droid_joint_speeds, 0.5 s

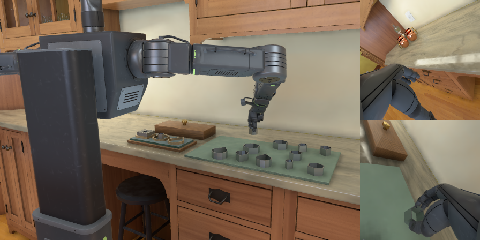R joints 83 66 -105 84 96 -32 -11, 570 -368 82, 0 0 -100, 91 42 0, 27, tips 12 20 104, 20 59 105, 5 59 105, -9 34 48, -18 34 44. L joints 90 130 -93 132 59 -64 55, 268 540 201, 0 0 -100, -71 -70 0, 81, tips 13 10 103, 18 -89 104, 3 -90 105, -11 -90 102, -24 -88 86. Torso joints 841. Base. Camera -660 -617 403, 88 42 -22, 43 -90 -3

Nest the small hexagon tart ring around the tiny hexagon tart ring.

[0.05, -0.20, -0.06, 0.60, -1.09, -0.18, 1.41, 0.86, 0.000, 0.000, 0.000, 0.000, 0.000, 0.000, 0.000, 0.000, 0.000, 0.000, 0.000, 0.000, -0.001, 0.002, -0.002, 0.00, 0.00, 0.01, 0.00, 0.00, 0.00, 0.00, 0.00, 0.000, 0.000, 0.000, 0.000, 0.000, 0.000, 0.000, 0.000, 0.000, 0.000, 0.000, 0.000, 0.000, 0.000, 0.000, -0.002, 0.000, 0.000, 0.000]
